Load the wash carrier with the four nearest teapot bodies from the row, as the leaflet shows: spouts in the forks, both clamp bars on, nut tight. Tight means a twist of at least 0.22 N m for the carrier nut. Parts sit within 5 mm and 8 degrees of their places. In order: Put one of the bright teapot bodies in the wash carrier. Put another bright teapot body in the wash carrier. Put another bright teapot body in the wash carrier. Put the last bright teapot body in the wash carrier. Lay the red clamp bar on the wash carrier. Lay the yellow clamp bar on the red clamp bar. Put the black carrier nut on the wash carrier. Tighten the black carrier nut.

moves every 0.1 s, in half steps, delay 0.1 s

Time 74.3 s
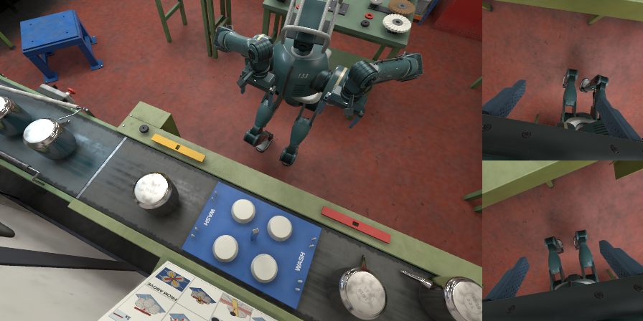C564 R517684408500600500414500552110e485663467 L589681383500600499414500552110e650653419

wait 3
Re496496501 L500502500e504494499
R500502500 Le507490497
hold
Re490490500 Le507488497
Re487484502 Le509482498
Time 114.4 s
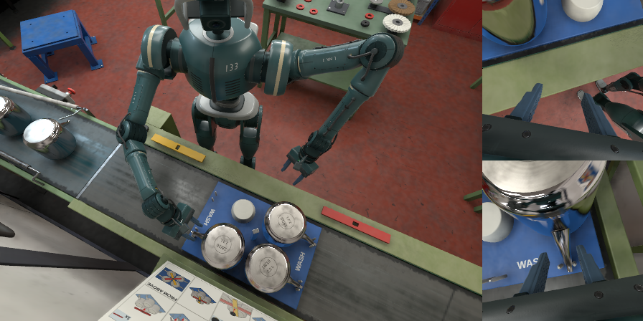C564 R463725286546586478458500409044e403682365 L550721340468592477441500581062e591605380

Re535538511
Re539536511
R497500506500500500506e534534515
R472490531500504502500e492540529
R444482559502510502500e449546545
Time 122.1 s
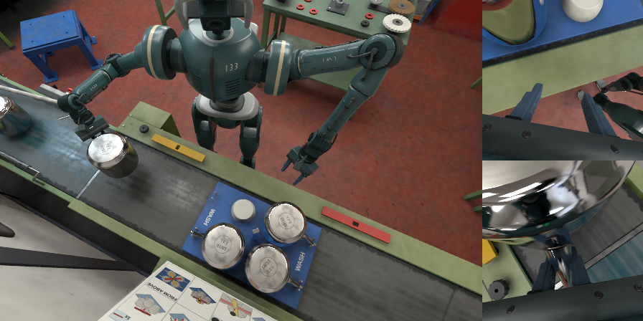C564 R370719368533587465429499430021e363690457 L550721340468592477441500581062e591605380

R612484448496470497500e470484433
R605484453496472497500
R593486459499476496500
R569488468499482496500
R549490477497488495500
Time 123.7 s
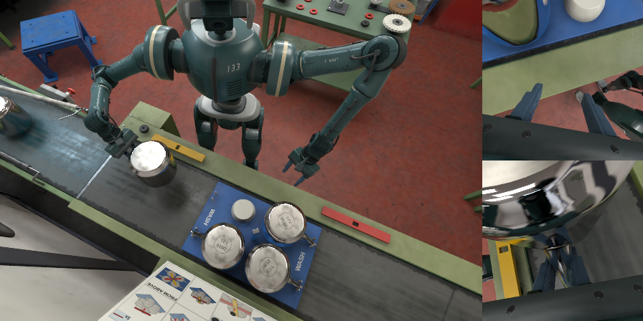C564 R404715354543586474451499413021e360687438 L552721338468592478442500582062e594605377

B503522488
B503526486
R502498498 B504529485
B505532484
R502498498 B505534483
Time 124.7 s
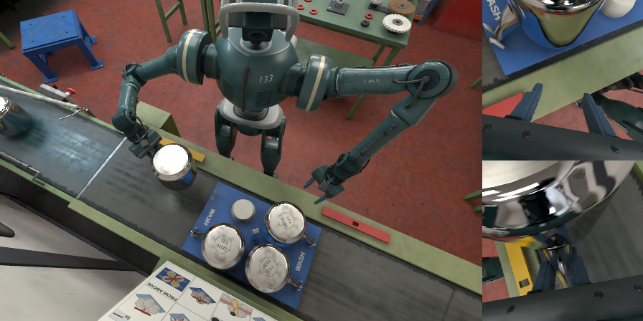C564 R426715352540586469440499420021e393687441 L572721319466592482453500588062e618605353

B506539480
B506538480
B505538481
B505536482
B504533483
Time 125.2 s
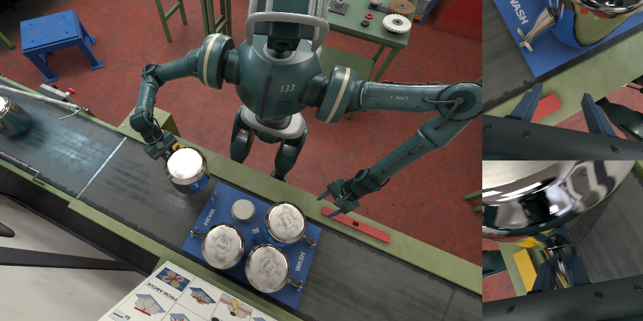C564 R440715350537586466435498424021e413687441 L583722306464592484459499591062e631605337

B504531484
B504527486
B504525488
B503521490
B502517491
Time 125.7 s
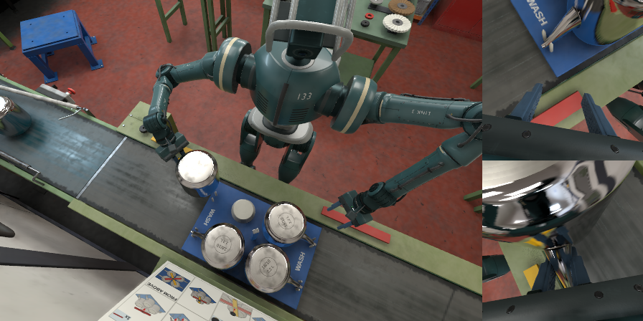C564 R449715348536586465432498427021e424687440 L589722297464592486463499593062e638605327

B501513493
B501509495
B501505498
hold
hold
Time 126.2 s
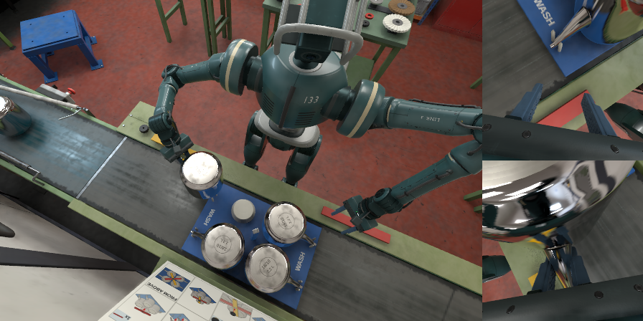C564 R452715347535587464430499428021e431687439 L591722294463592487465499594062e642605322

hold
hold
R502498498
R516500489498496498500
R534502474498490498500
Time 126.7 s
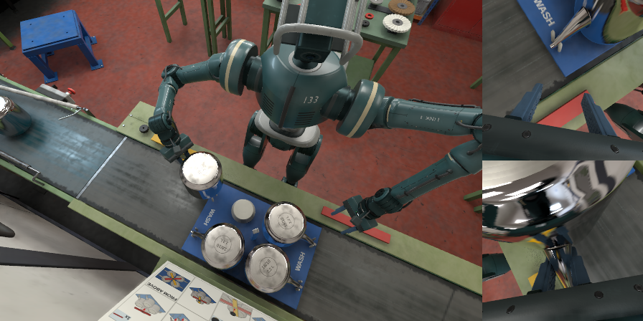C564 R453716346536586465431499428021e430687438 L591721294463592487465500594062e642605322

R558506454498482498500
R579510440496476497500
R588510431496474497500
R590510432499474496500
R586510435499476496500
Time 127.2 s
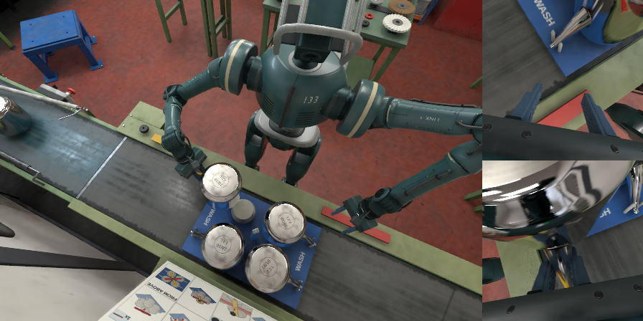C564 R470718333541587472445499416021e432696421 L591721294463592487465500594062e642605322

R578512442499478496500
R560520450496486497500
R543532457496492497500
R523538474
R510538488
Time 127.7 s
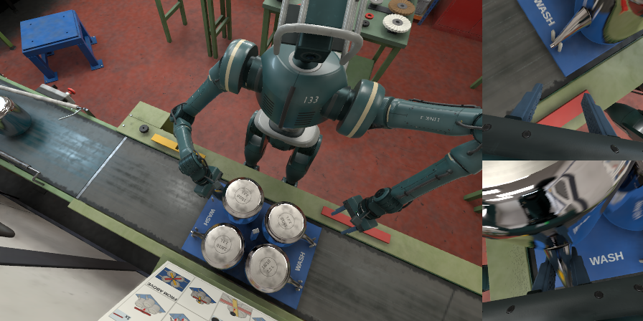C564 R486726319545586478458499409021e441704399 L591722294463592487465500594062e642605322

R500536498498500498500
R498536502
R498534502
R498532502500500500523
R500520500
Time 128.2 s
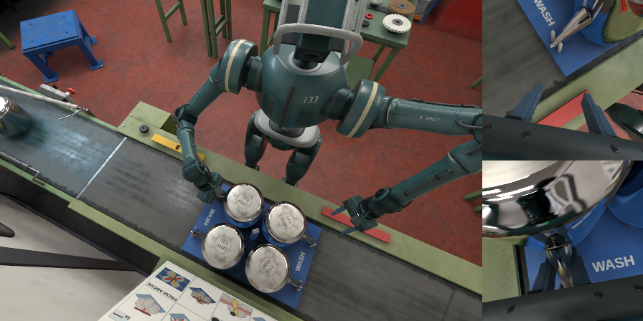C564 R486735319545586478458499409022e443706401 L591721294463592487465500594062e642605322

hold
hold
hold
hold
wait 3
Le511506504
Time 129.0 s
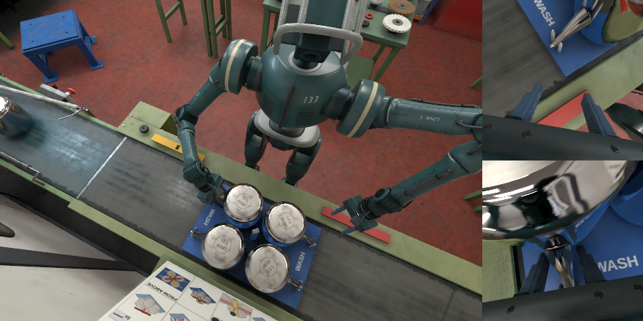C564 R486736319546586478458499409044e443706402 L591722294463592487465500594062e642605322

Le523514508
Le528518512
Le534524515
Le543534518
Le551542522
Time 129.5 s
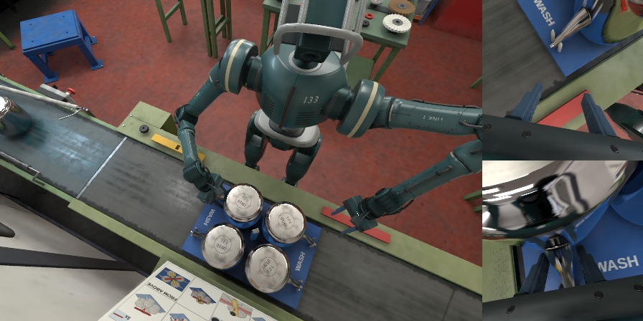C564 R486737319546586478458499409044e443706402 L591721294463592487465499594062e650611325

Re504504499 L504502499500490498500e535530517
R500500500 L511502498501478496500
R493488503 L519500497503462494500e512506512
R482472507 L527500497506446491500e528522522
R475452512 L537502497508426491500
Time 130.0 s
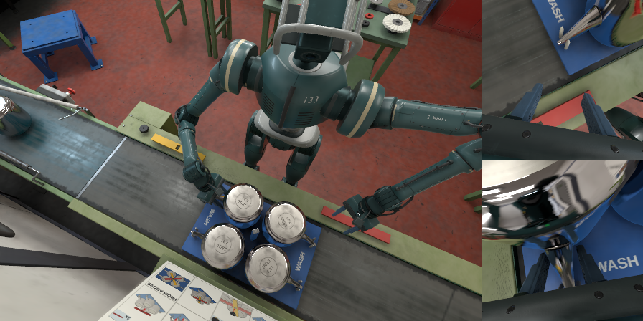C564 R485735319546586478458499409044e442706402 L594722294469593482447499585062e657616329

R471440515502500500518 L544502496510414490500
R469442512 L545500496514410490500
R473454511 L545500498516408493500
R486474508 L547500501515406495500
R495490503 L546500503515408497500e504506501
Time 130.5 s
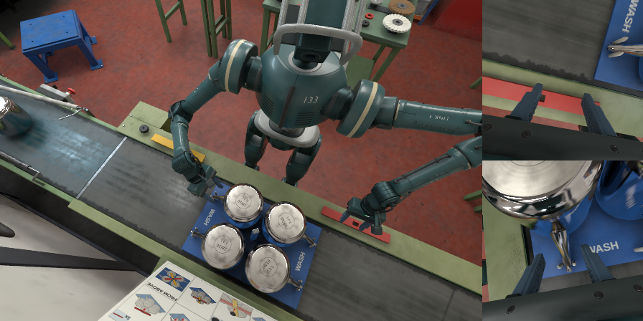C564 R478722322545586478458499409062e437701403 L606722293493597478403499524062e662622332

L546502503516408499500
L544502502516408503500
L540500504515408505500
L540498504515408507500
L536500503513416509500
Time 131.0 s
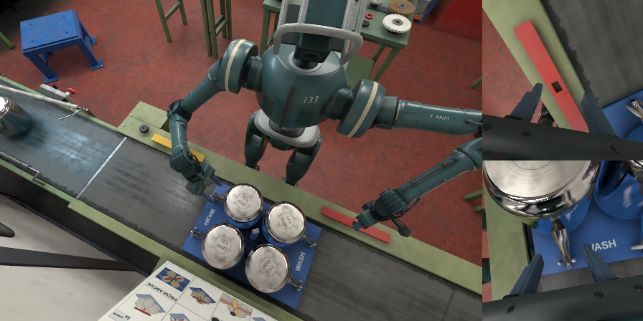C564 R478721322545586478458499409062e437701403 L616722293504599490413499451062e662622333

L530500502509428508500
L522500500505446505500
L516500501503462505500
L508500500502478502500
hold
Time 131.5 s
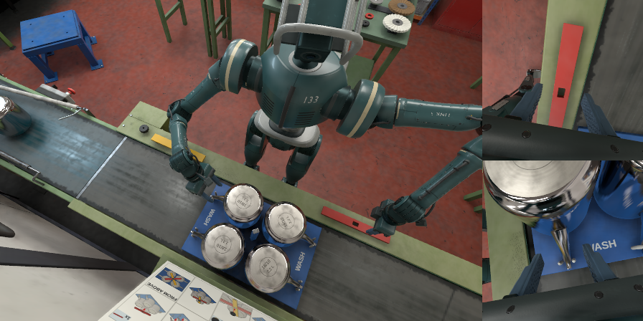C564 R478721322545586478458499409062e437701403 L623722294500600500455500411062e663620336

hold
L498518500e498506489
L498536500
L498552498
L499556496498498502500
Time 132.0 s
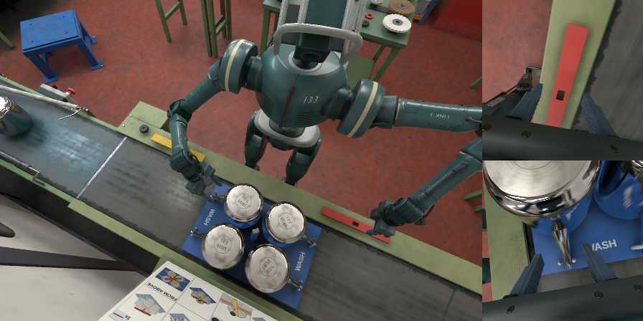C564 R478721322545586478458499409062e437701403 L623727293500600500459500409062e663624333

L500552498
L500542498498500500500
L498536500
L498532500500500500460
L500518500500500500460
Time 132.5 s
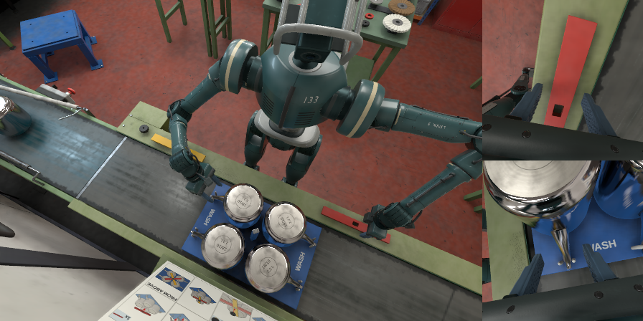C564 R478721322545586478458499409062e437701403 L623738293500600499459499409062e665633331

L502506500500500500460
L500500500500500500460
L500500500500500500460
L500500500500500500490
L500500500500500500490
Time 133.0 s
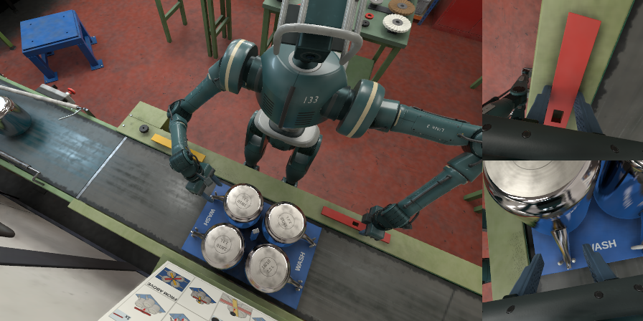C564 R478721322545586478458499409062e437701403 L623740293500600499459499409035e666636331

L500500500500500500490
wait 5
L498500500e507516507
Le515524517
Le513532517
Le511524514
L498500500
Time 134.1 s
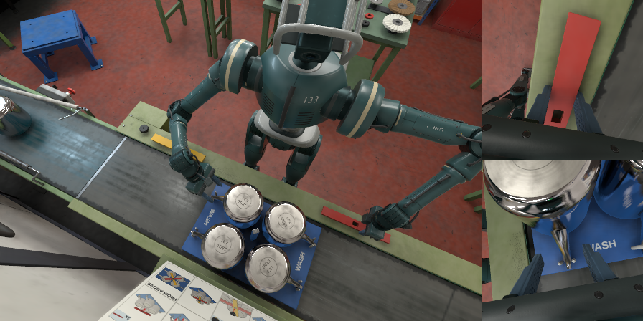C564 R478721322545586478458499409062e437701403 L624740293500600499459499409035e668641334

Le505516507
Le508518512
hold
L498500500500502500500e503514505
Le505514507
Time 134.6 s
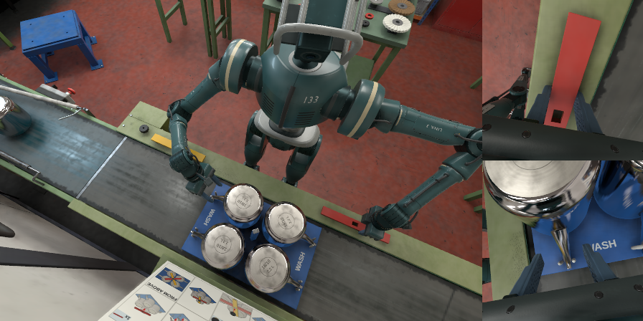C564 R478721322545586478458499409062e437700403 L623740293500600499460499408035e669644336

hold
Le505512505
hold
Le505512505
hold
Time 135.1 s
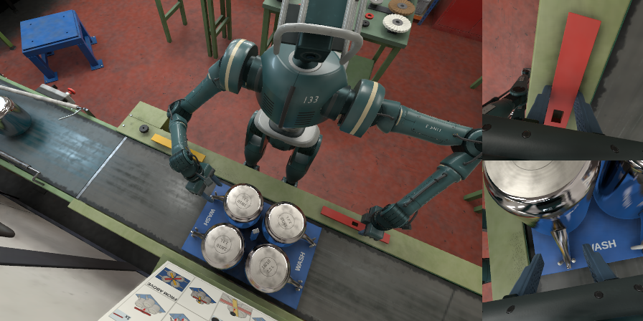C564 R478721322545586478458499409062e437701403 L623740293500600499459499409035e670647337

Le505510505
hold
Re500500502 L500498498e503512507
Le503510505
Re500498500 Le503512507
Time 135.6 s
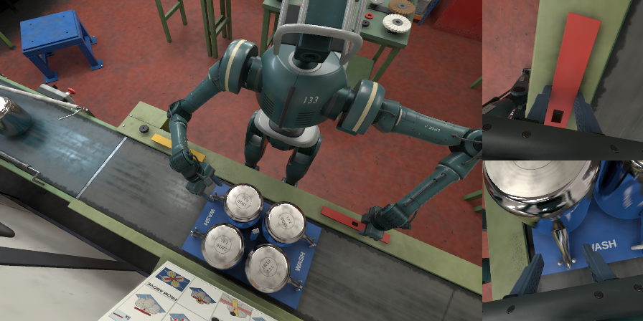C564 R478721322545586478458499409062e437701403 L623740293500600499459499409035e671650339

R498500502500498500500 L502496500
R492500511500486500500 L500478498498500500500
R484500521501472504500 L498460502
R473500536502456509500 L490442498500504500500
R464500548502438511500 L479432492500510500500
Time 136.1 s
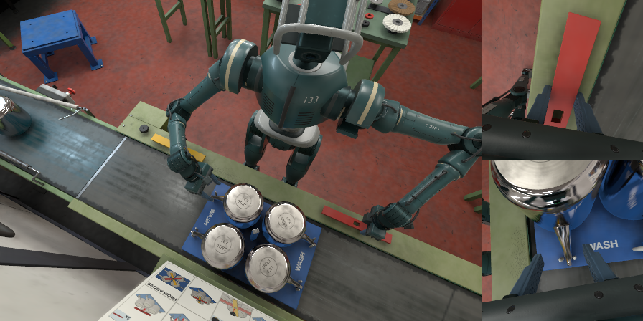C564 R476721325546587485471499404062e435698403 L623735293500600499459499409035e672650342

R454500560502422513500e458442504 L457430480500522500500
R444498567499410516500e448420508 L435432469502534500500
R435498571497404516500e448412515 L418430462502544498500
R435500571495402515500e461426521 L410426460500546498500
R436498569491402513500e470438531 L406424460500548500500
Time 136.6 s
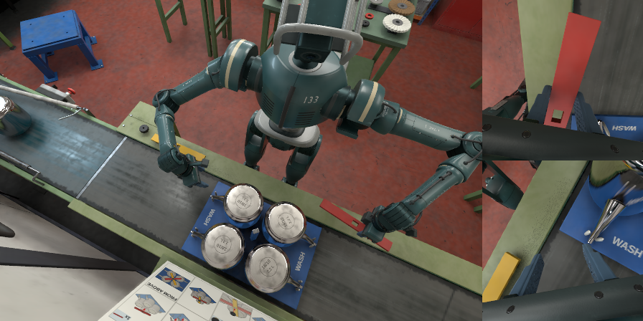C564 R463721342533593516544499410062e424680406 L608716286500600499436500423035e666652329

R436498567490402512500e478452541 L402426459500550502500e439490413
R435498563488402510500 L400434460500552500500e431480415
R435498563486400508500 L395440462500556500500e420480416
R437498561485400503500 L388456468500562500500e409488420
R440498560484402501500 L381474471500566500500e402490426
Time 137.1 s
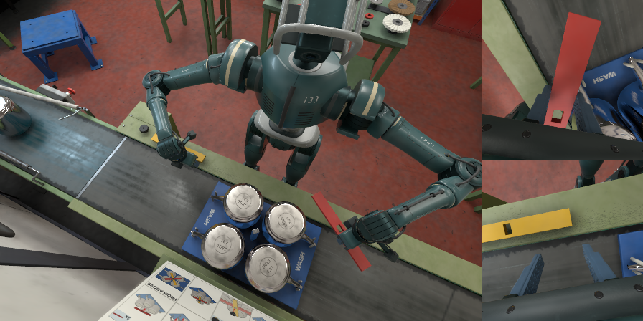C564 R447721357507597523595500470062e420671417 L584700277500600499410500457035e651649310

R442500560484402499500 L377488474500570500500e398488436
R442498560485400495500 L374496476500572502500
R444498557485402493500 L375498480500574502500
R447496555487404491500 L375498482500576502500
R456498551490416490500 L376494489500578500500
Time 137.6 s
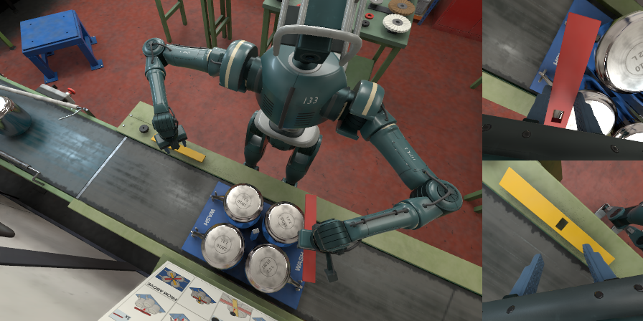C564 R432721373495600508584500555062e422655442 L552697271500600500402500519035e623647294

R463498542494430491500 L374488496500580500500
R472498531495448493500 L378482507500580500500
R482500521497466493500 L391480514500576502500e398486501
R491498513499482496500 L408478515500566502500e413480508
R497500504 L426482512500552502500
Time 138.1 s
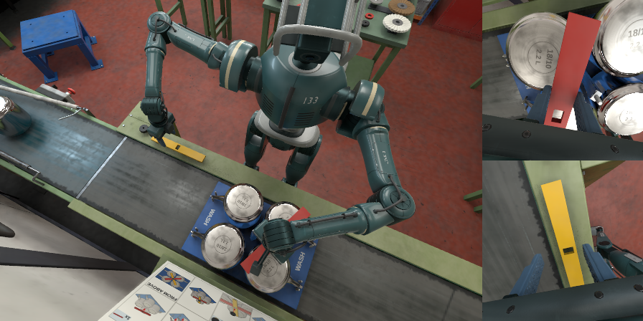C564 R423720383500600499540500592062e429641455 L519693272499600501443499582035e589644291

L445488510500540500500
L464490505500526500500
L483494503500512500500
hold
L500500500
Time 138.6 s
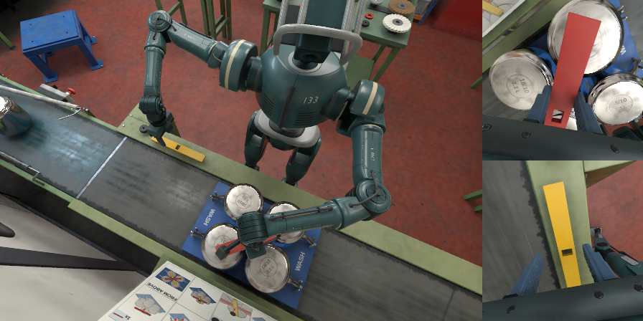C564 R423720383500600500539500592062e429641455 L508690274499600500466499594035e580643293

hold
L499502504
L495504517500498502500
L492508531500496502500
L492516533
L494522523500498500500
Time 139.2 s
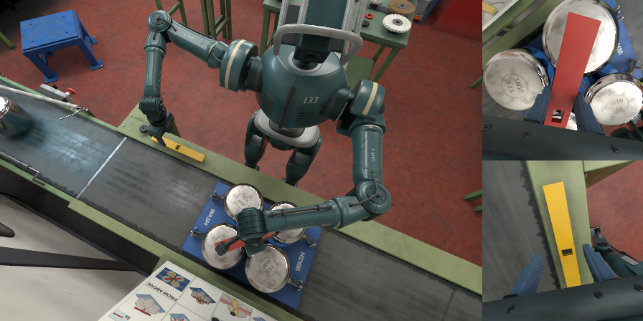C564 R423720383500600500539500592062e429641455 L507692278498600500465499594035e581644293

L496528511
L500530502
L500530500
L500526500
L502524500
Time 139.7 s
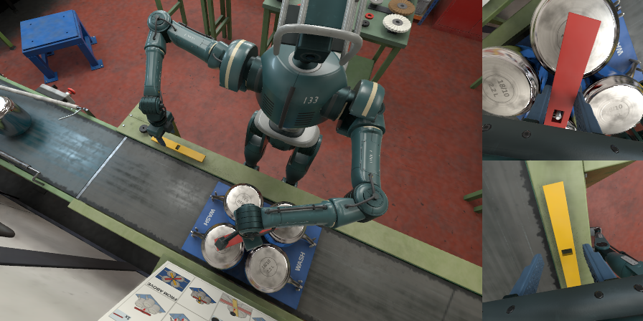C564 R423720383500600500539500592062e429641455 L506698280498600500464499593035e581648293

L502522500
L500520500
L500518500
L500512500
hold
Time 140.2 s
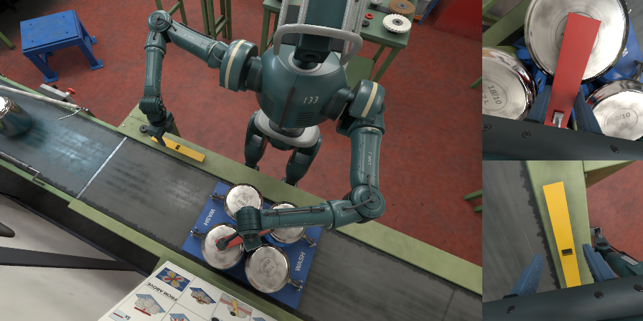C564 R423720383500600500539500592062e429641455 L506705280498600500464499593036e581651293

hold
R500516502 L500500500500500502515
R499536504500502500500 L500498500
R499552506500504502500 L500484500
R499558506500504502500 L500464500e500474500
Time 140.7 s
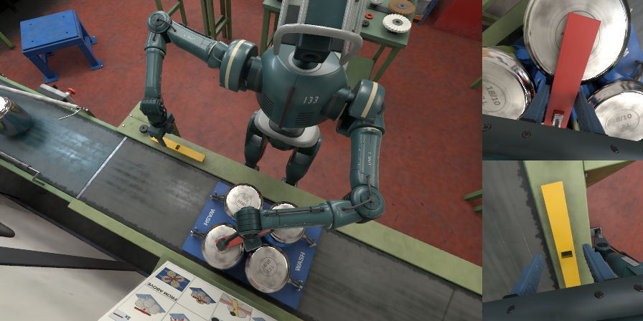C564 R423724384500600500540500592062e428642454 L506705280498600500464499593045e581651292

R499552504 L504440501
R500544502500502500500 L514428503
R500536502 L546444513
R500532500500500500460 L581470526
R500518500500500500460 L597488545
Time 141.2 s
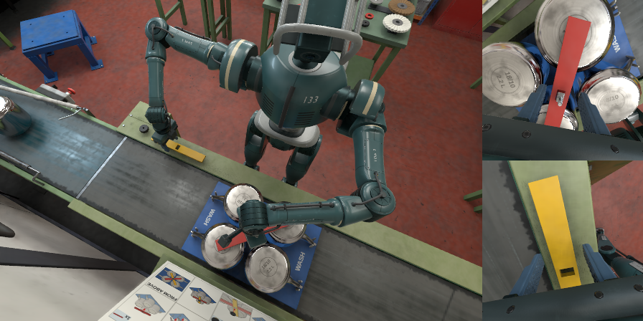C564 R423737385500600500542500591061e426646451 L513691282498600500464499593050e590644291

R502506500500500500460 L598496563
R500500502500500500460 L593504579e593500504
R500500500500500500462 L588510584e586500508
L585514588
L579516586
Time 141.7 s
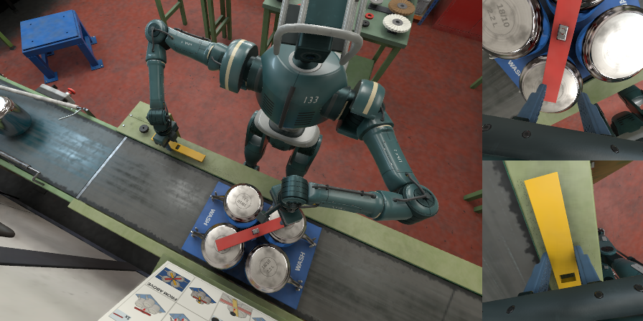C564 R423739385500600500542500591036e426647450 L537691299497600499464500593050e614644292

R500500500 L573518585
L565518578
L550514560
L535510541
L516506521
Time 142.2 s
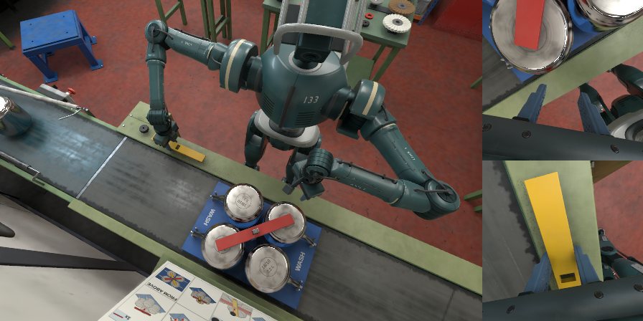C564 R423739385500600500542500591036e426647450 L553694318497600499464500593050e626646295

hold
hold
L500500500
R500496500
R500480500
R500462498
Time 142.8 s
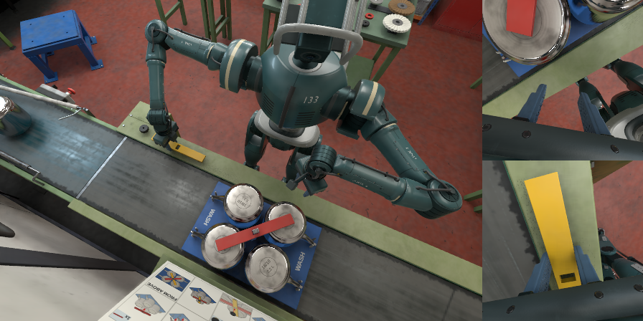C564 R423739385500600500542500591036e426646450 L555695320498600500464499593050e626647295

R505444493
R511432484500502500500
R526426462500508500500
R538424440500512500500
R547424425500512500500
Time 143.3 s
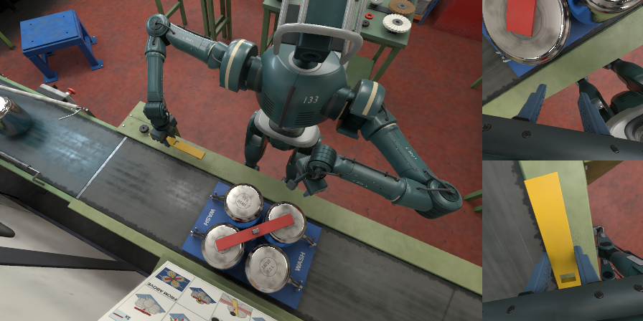C564 R426722379499600500545501589036e426646450 L555695320498600500464499593050e626647295

R550422420500512498500
R552420418500514500500
R552422418500516500500
R557426417500516500500e482550379
R563434414500516498500e490528370
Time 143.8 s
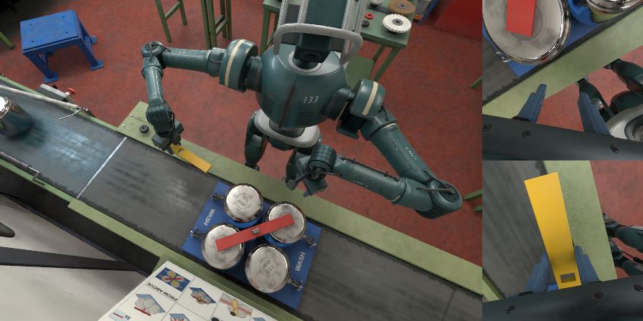C564 R439702358499600500557501582036e419662426 L555695320498600500464499593050e626647295

R572444412500516500500e496498371
R580456411498518500500e506470375
R584470412498520500500e514452383
R588484413498520498500e523442390
R589494415498520500500e533450392
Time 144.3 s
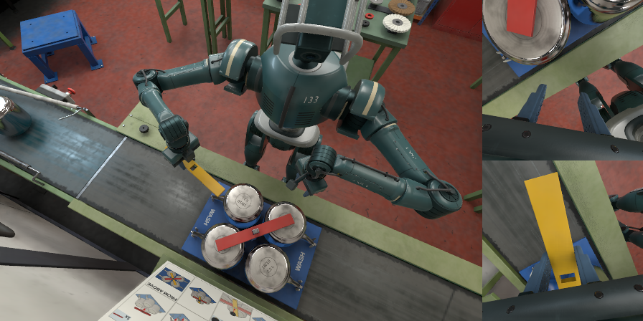C564 R459690335499600500569501572036e421654394 L555695320498600500464499593050e626647295

R593498416498522500500e543472392
R597500419498522498500e557490395
R601500421498522498500
R602502426498522500500
R607504431498522500500
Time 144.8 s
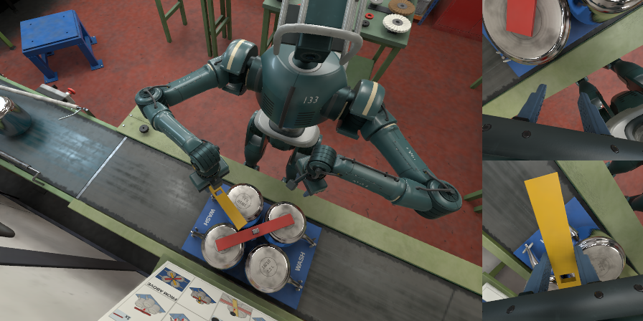C564 R484690314499600500582500557036e436649366 L555695320498600500464499593050e626647295

R610504436498522498500
R611506442498520498500
R605506449498520498500
R596504457496518499500
R573502467496514499500
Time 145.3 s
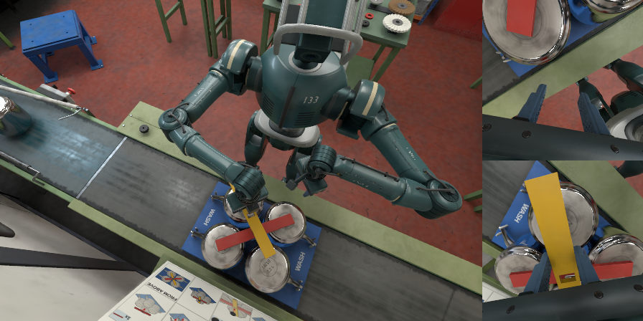C564 R512691299499600501592500540036e459648348 L555695320498600500464499593050e626647295

R551502477498510498500
R525502486
hold
R500500500
hold
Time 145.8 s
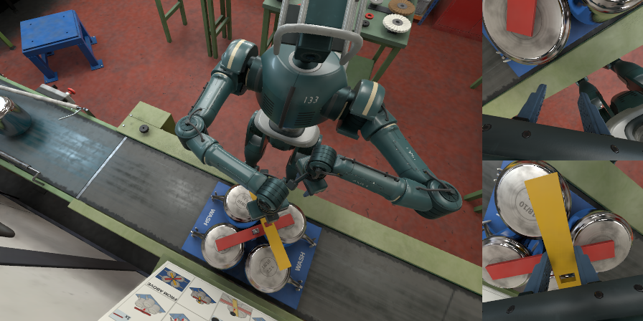C564 R521691295500600500594500535036e466648345 L555695320498600500464499593050e626647295

R498500500
R481502492
R464506485
R456512484
R460518484
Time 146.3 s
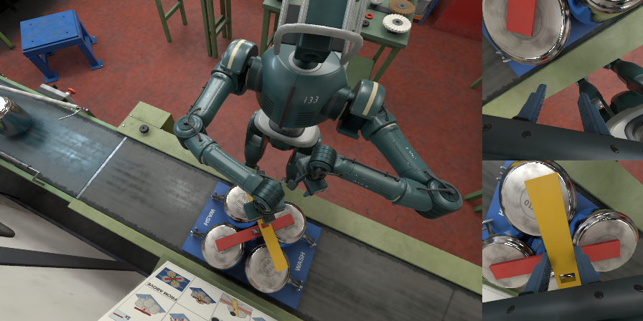C564 R516692293500600500594500535036e463649346 L555695320498600500464499593050e626647295

R476524489
R491528496
R500530500
R502530500
R500526500
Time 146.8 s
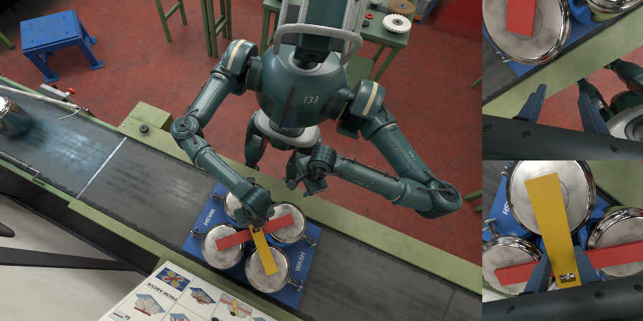C564 R512699291500600500594500535036e461653347 L555695320498600500464499593050e626647295

R500522500
R500512500
hold
hold
R500502500500500500515
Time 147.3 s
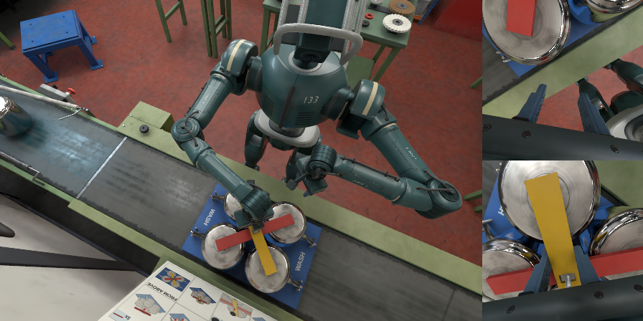C564 R512703291500600500594500535036e461654347 L555695320498600500464499593050e626647295

hold
hold
hold
R500488500
R500470500
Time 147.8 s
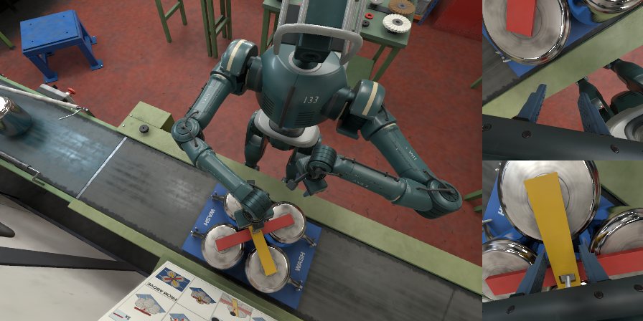C564 R512703291500600500594500535051e461654347 L555695320498600500464499593050e626647295

R495448507500498500500
R484434517500496500500
R461448535500494500516
R433484561500488498500
R411514581500484500500
